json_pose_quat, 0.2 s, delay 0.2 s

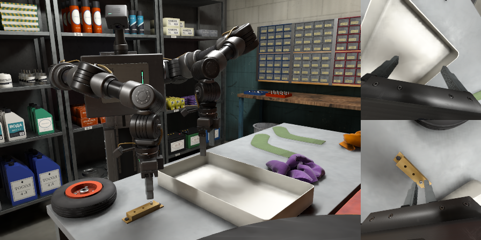R 625 -5 56, 0 0 -100, -99 11 0, 18. L 472 249 120, 0 0 -100, -79 62 0, 110. Base. Camera 1403 -138 460, -93 28 -23, 30 95 -3
{"right": {"position": [0.625, -0.005, 0.056], "rotation": [0.001, -0.668, 0.744, -0.002], "gripper": 0.018}, "left": {"position": [0.472, 0.249, 0.120], "rotation": [0.001, 0.438, -0.899, 0.000], "gripper": 0.110}, "base": [0.000, 0.000, 0.000]}

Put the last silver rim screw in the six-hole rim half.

{"right": {"position": [0.625, -0.005, 0.047], "rotation": [0.004, -0.668, 0.744, 0.000]}, "left": {"position": [0.472, 0.248, 0.120]}}
